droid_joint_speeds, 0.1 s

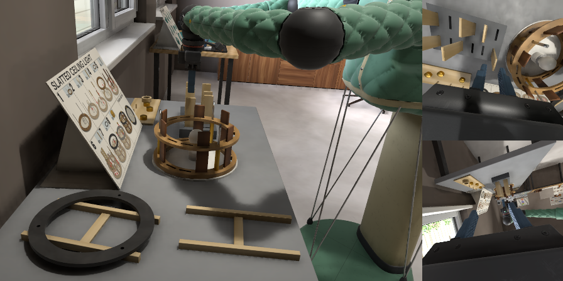R joints 53 81 -63 94 -29 66 90, 702 -524 973, 15 89 -42, -99 17 1, 66. L joints 85 35 -91 105 85 -87 70, 743 64 928, -1 1 -100, 1 100 1, 26. Torso joints 661. Camera 791 1214 1259, -10 -91 -41, -99 8 8

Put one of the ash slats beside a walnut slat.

[0.00, 0.00, 0.00, 0.00, 0.00, 0.00, 0.01, 0.40, -0.07, -0.01, -0.03, -0.02, -0.07, 0.05, -0.01, 0.76, -0.002]
